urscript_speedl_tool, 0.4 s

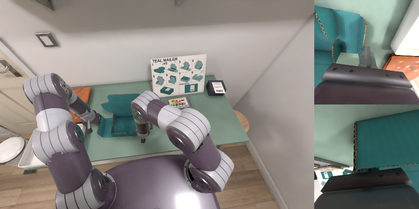R -76 815 428, -1 79 61, -100 4 -7, 13. L -393 769 397, -8 98 16, -100 -7 -5, 0. Base. Head -10 54. Camera 839, 0 81 58, 100 0 0

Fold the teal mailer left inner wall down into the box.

speedl(in_tool([0.000, 0.000, 0.000, 0.00, 0.00, 0.00]), a=5) # right
rq_move(242) # right
speedl(in_tool([0.008, -0.095, 0.014, -0.16, -0.60, -0.01]), a=5) # left
rq_move(241) # left
set_base([0.000, 0.000, 0.000])
set_head([0.00, 0.00])
